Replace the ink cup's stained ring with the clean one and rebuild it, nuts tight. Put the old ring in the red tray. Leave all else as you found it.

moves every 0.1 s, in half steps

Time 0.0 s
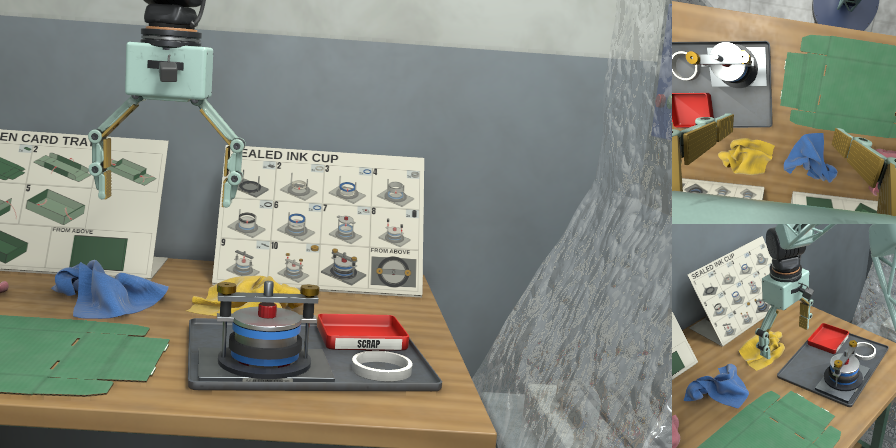C511 R437558580500600500400500499176e396405493

R500500500500500500460
R505502495500518500460
R512502486500544500460
R520502479500564500500
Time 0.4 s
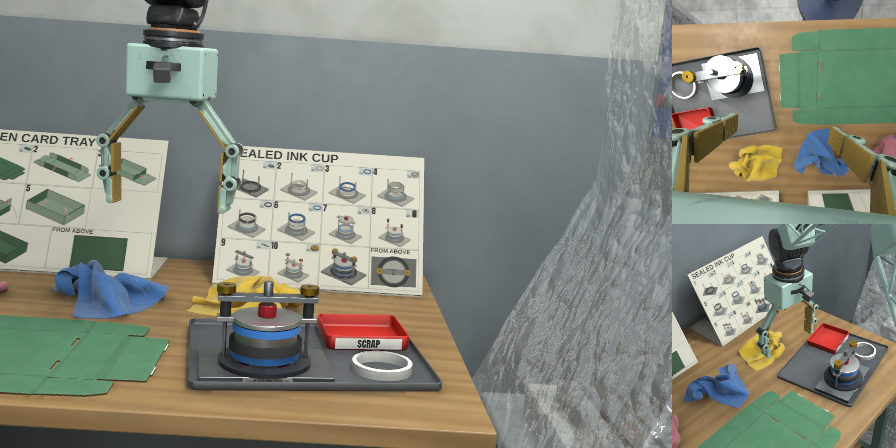C511 R438558579500600500401500516165e397404493

R522502475500574500460
R522504475500578500460
R522504473500578500460
R522502473500578500460
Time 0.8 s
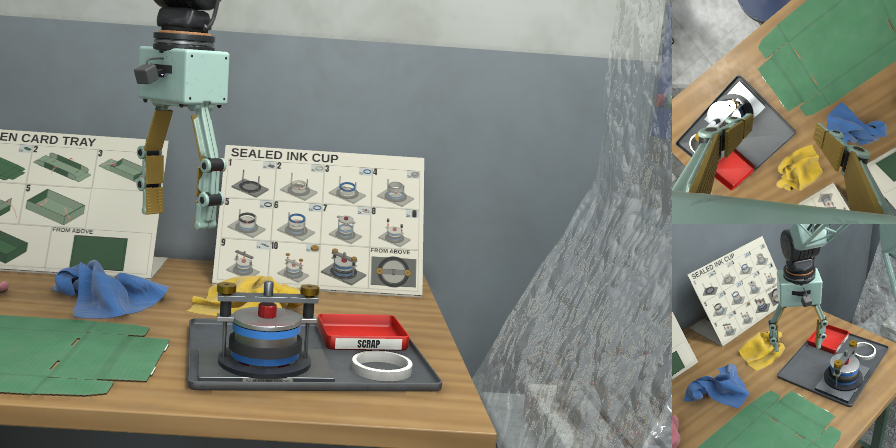C511 R443559573500600500427500568119e399403490

R524502475500578500460
R522502475498578500460
R522504473498578500460
R522504473500578500465
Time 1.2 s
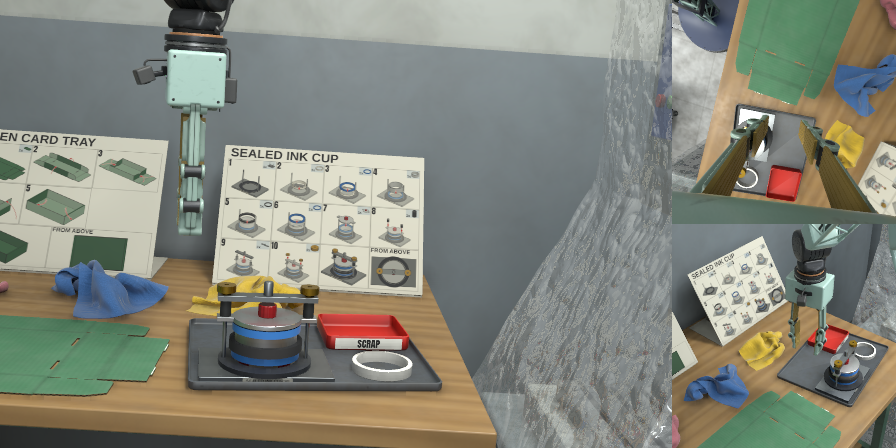C511 R448559568500600500479500598061e402402487

R522502473500578500500
R522502475498578500500
R522504475498580500500
R524504475498580500500
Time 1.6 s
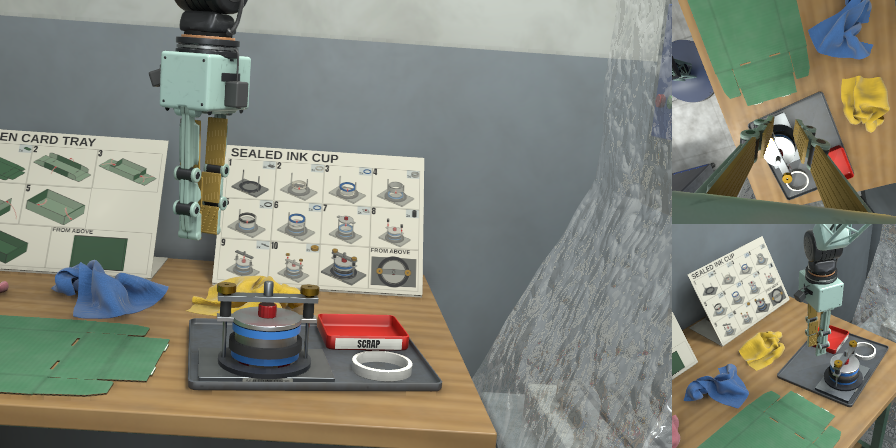C511 R454560561499600500547500588041e405401484

R522504475500578498500
R522504475500578498500
R522504473500580500500
R522506475498580500500
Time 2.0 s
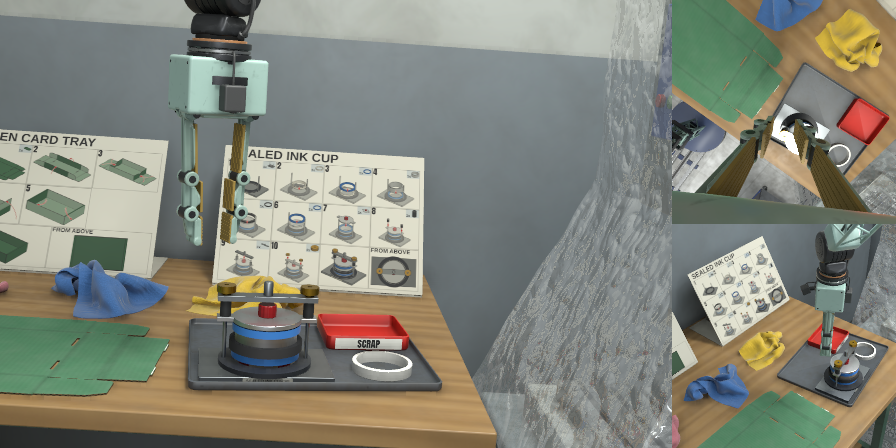C511 R459561556500600501585500552041e408400481

R520508475498578500500
R522510475500578500500
R524510475500580500500
R520510479500576500500
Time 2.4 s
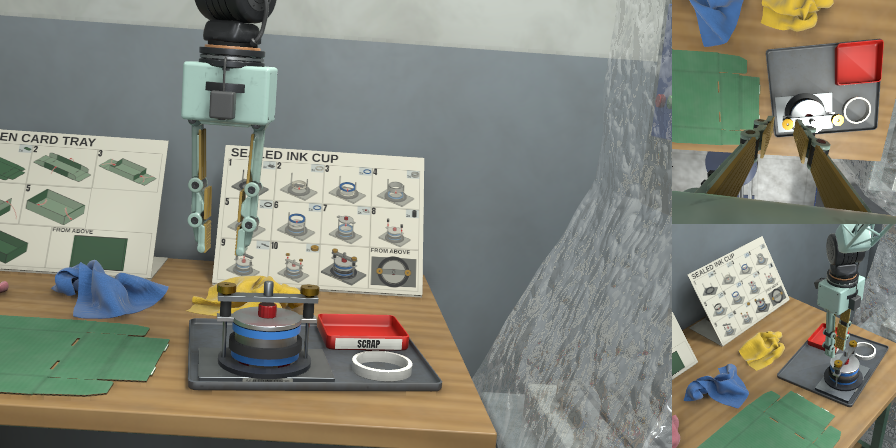C511 R464563550499600500599501486041e411401479

R517510480498568498500
R513506484498546498500
R505504493500520500500
hold
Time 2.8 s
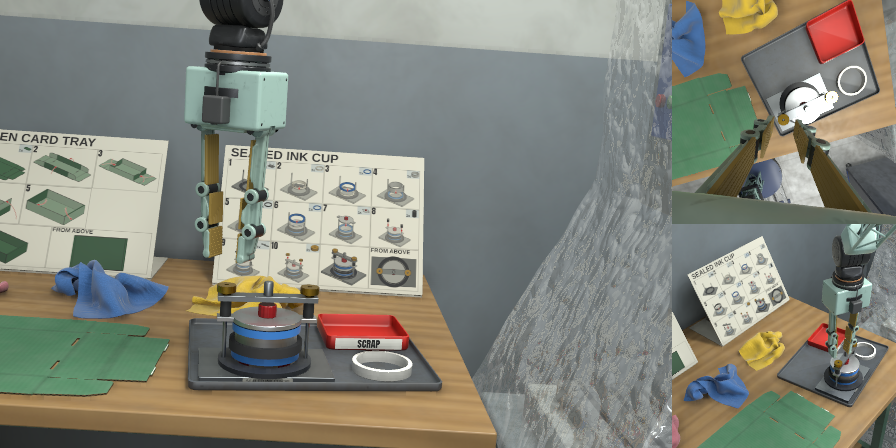C511 R466564548500600500591501458041e413401478

hold
R498502502
R500514502
R500528502498500498500
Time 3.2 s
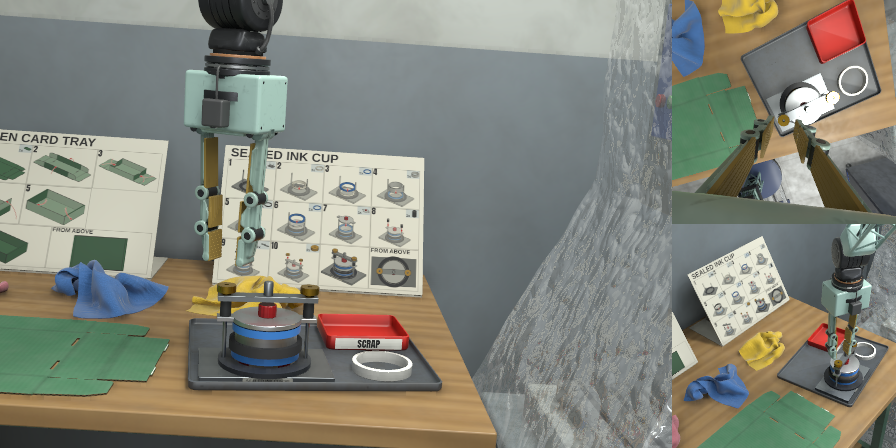C511 R466567548500600500591500459041e413401478

R500544502
R498550502
R500540500
R500524500
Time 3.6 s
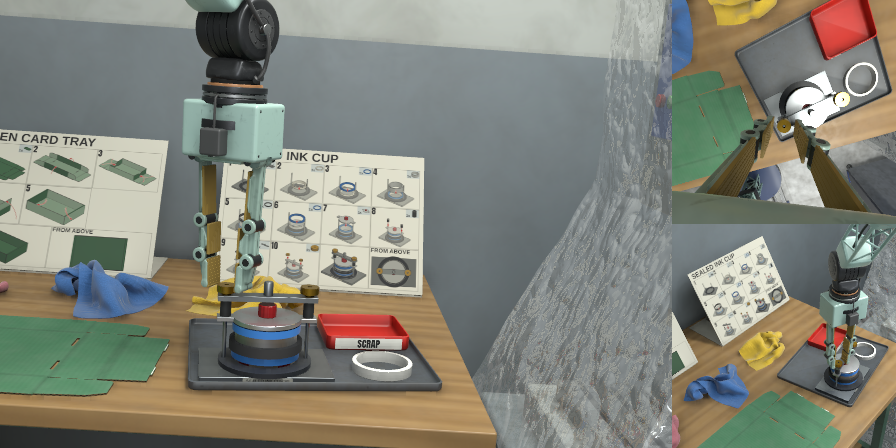C511 R466576548500600499591499458041e416406483

R500510498
hold
R500500500
R500500500500500500475
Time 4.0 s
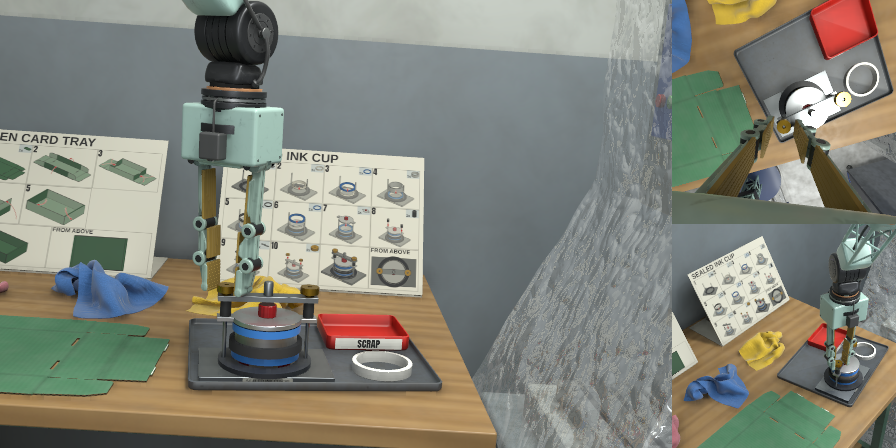C511 R466577548501600500591499458041e416407483

hold
R500500500
hold
hold
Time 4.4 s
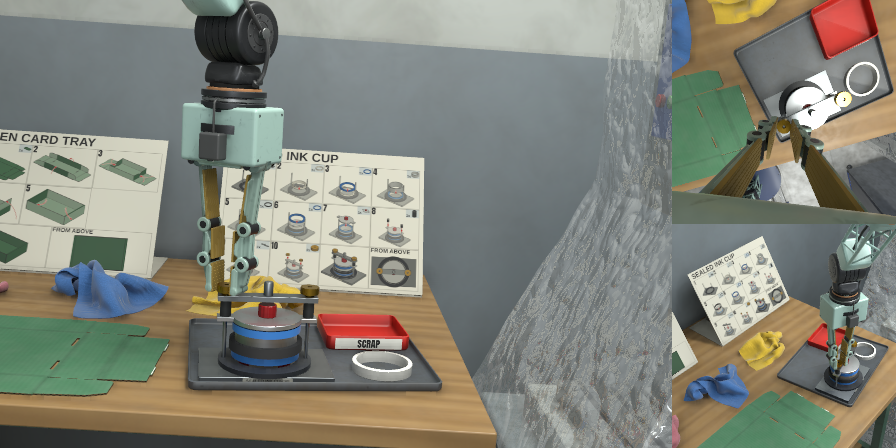C511 R466577548501600499591499458026e416407484

hold
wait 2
R500500500500466500500
R500500500500432500500
R500500500500418500500
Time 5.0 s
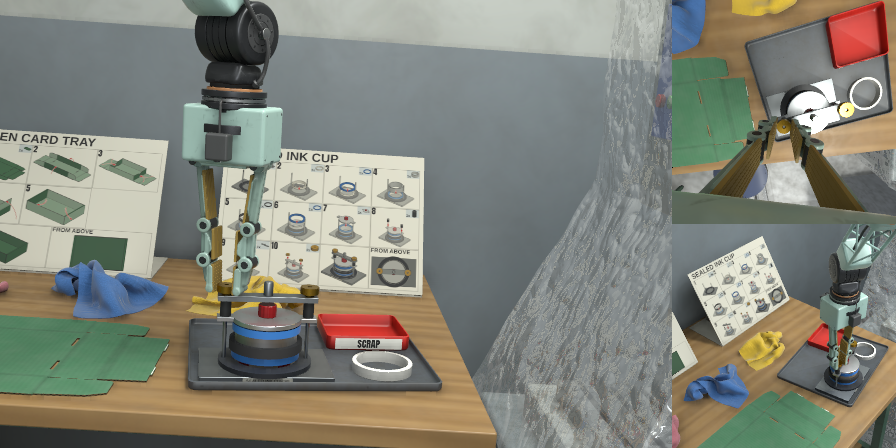C511 R466577548501600500598499482026e416407483

R500500500500418500500
R500500500498420500500
R500500500498418500500
R500500500498418500500
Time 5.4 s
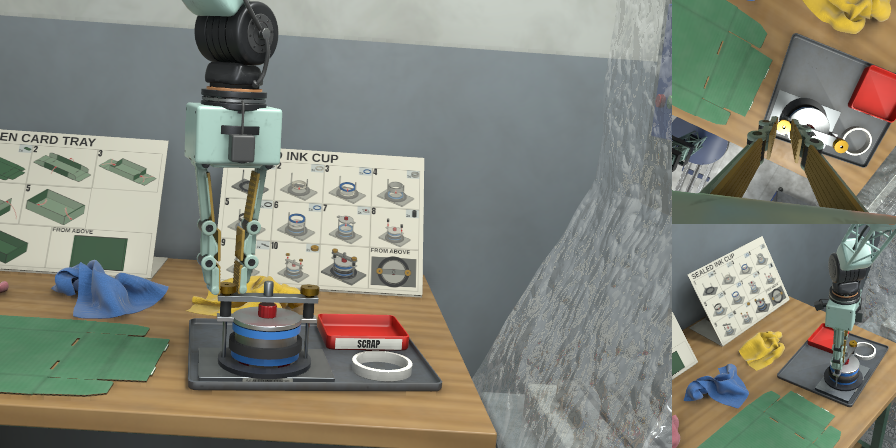C511 R466577548501600500593500535025e416407483

R500500500500420500500
R500500500500422502500
R500500500498420502500
R500500500498420500500
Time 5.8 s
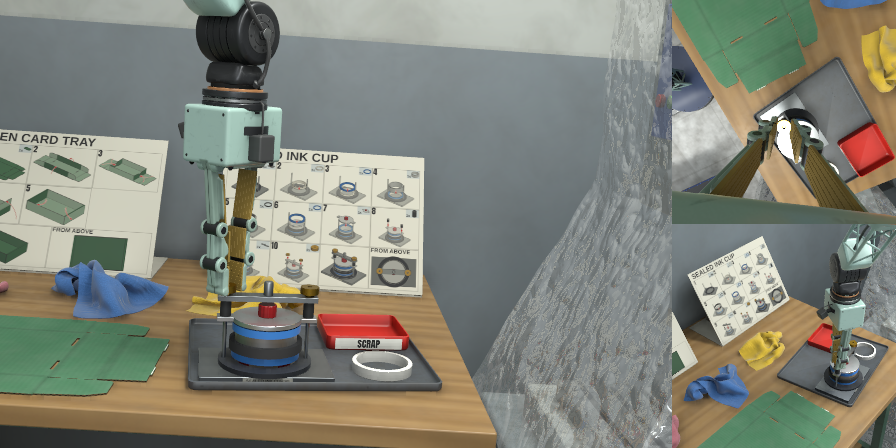C511 R466577548500600500549500587025e416407483

R500500500498420500500
R500500500498420500500
R500500500500420500500
R500500500498422500500
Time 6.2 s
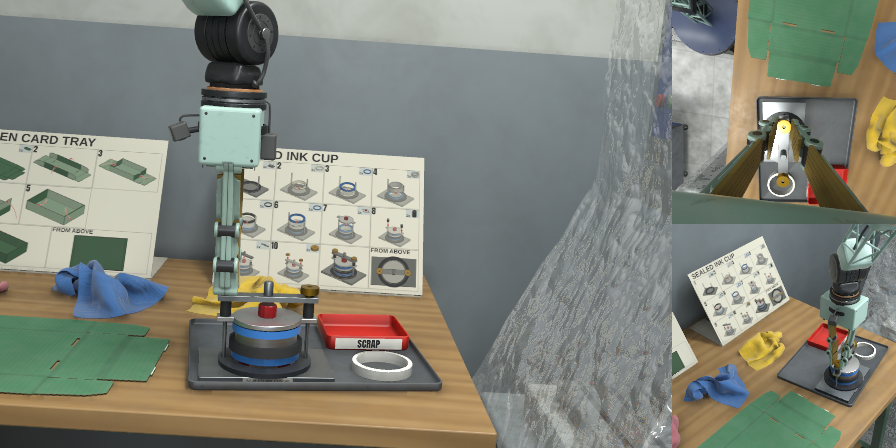C511 R466577548500600500489500599025e416406483

R500500500498422500500
R500500500498420500500
R500500500500420500500
R500500500498420500500
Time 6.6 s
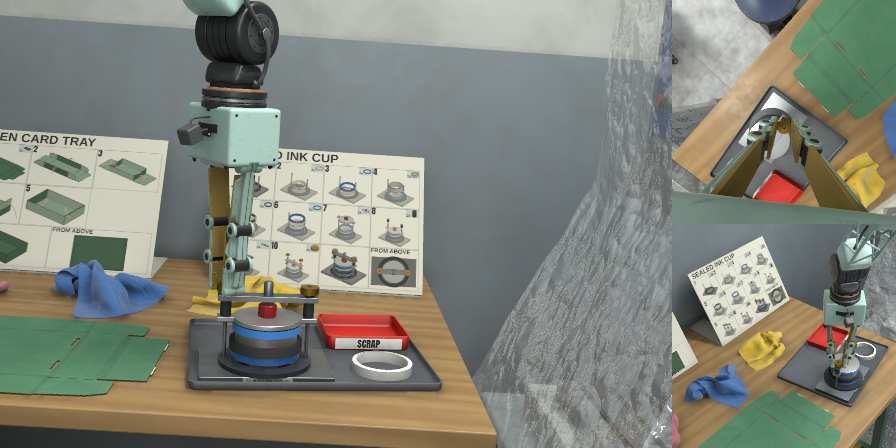C511 R466577548500600500434500575025e416406483

R500500500498422500500
R500500500500422500500
R500500500500420500500
R500500500498420500500
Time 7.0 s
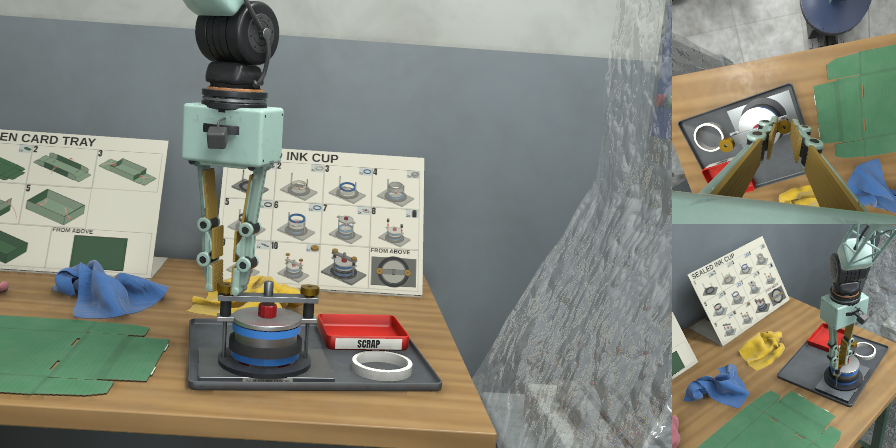C511 R466577548500600500405500530025e416407483

R500500500498422500500
R500500500500420500500
R500500500500420500500
R500500500500420500500
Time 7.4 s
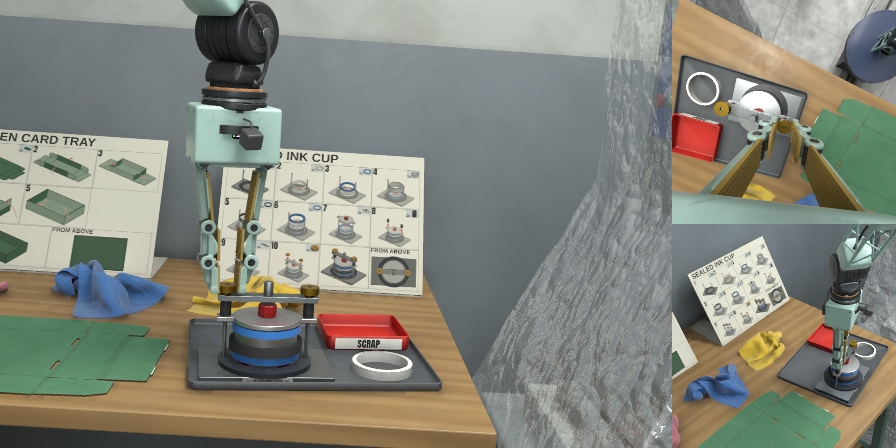C511 R466577548501600500407500462025e416407483

R500500500500422500500
R500500500500422500500
R500500500498420500500
R500498500498420500500
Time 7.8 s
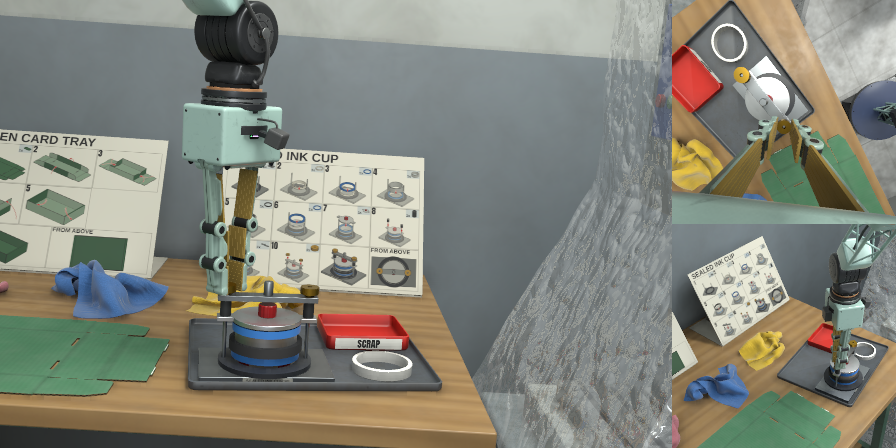C511 R466577548501600500440500420025e416406483

R500498500500422502500
R500498500500420502500
R500498500498420500500
R500498500498422498500
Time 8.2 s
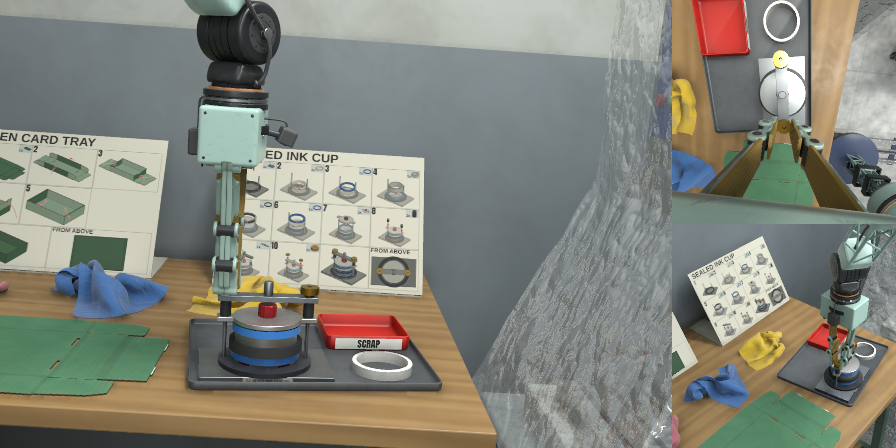C511 R466577548500600500505500400025e416407483

R500498500500422500500
R500498500500420502500
R500498500498430500510
R500498500498458500500
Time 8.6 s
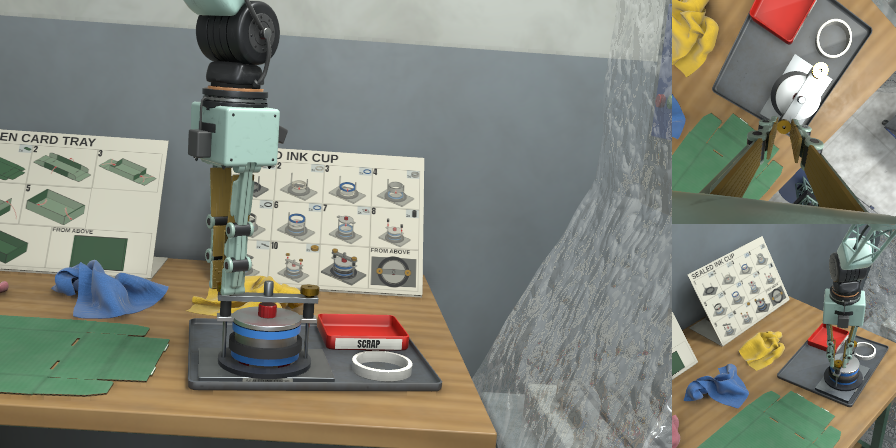C511 R466577548500600500559499419025e416407483

R500500500500486500500
R500500500500498500500
hold
hold
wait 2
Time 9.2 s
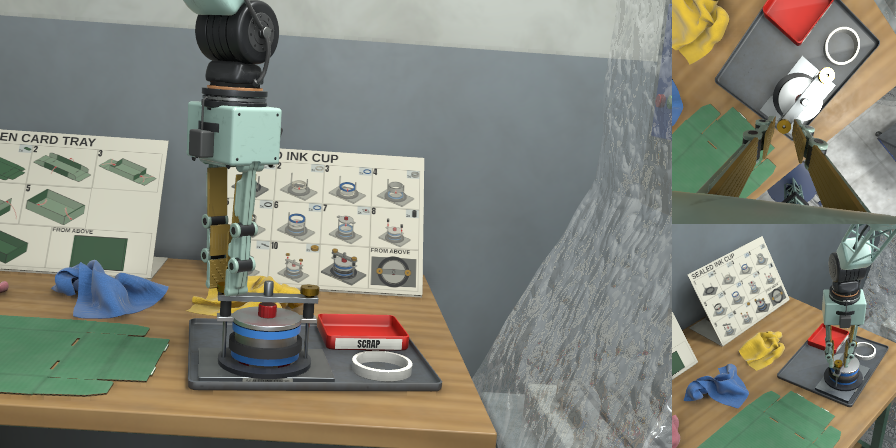C511 R466576548500600499564499423035e416406483

R500500500500534500500
R500500500500570500500
R500500500500580500500
R500500500500580498500
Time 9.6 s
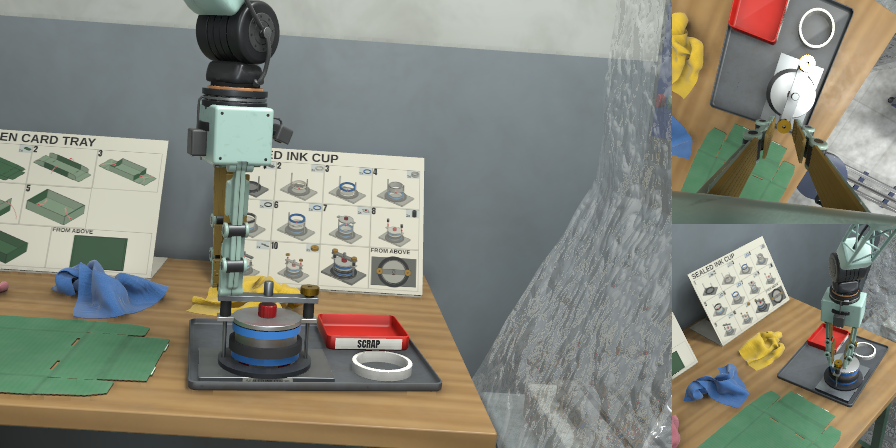C511 R466576548500600499528499404035e416407483

R500500500500580498500
R500500500502580500500
R500500500502580500500
R500500500500580500500
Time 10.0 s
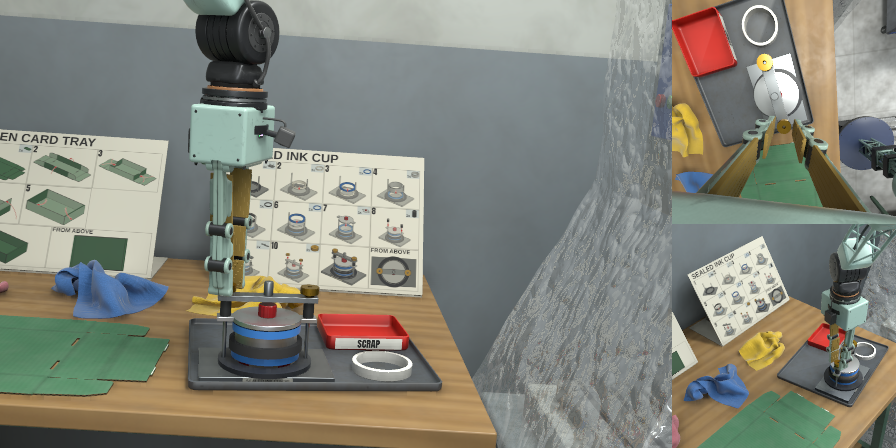C511 R466576548500600500467500406035e416406483

R500500500500580500500
R500500500500580500500
R500500500500580500500
R500500502500580500500
